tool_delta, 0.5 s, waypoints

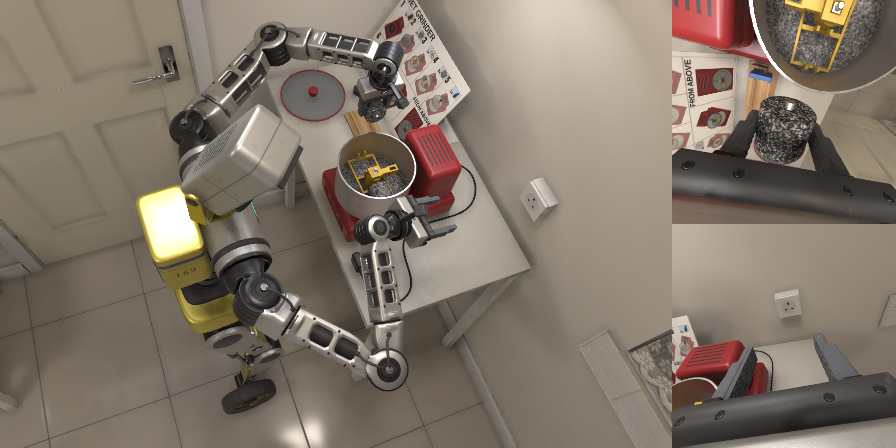R 336 1158 632, 85 33 40, 42 0 -91, 70. L 190 1209 976, -4 100 9, -93 0 -37, 59. Base. Camera 1491, 7 89 46, 100 -7 0

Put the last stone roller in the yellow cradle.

R500500500 L583537527500500500490 B500500500
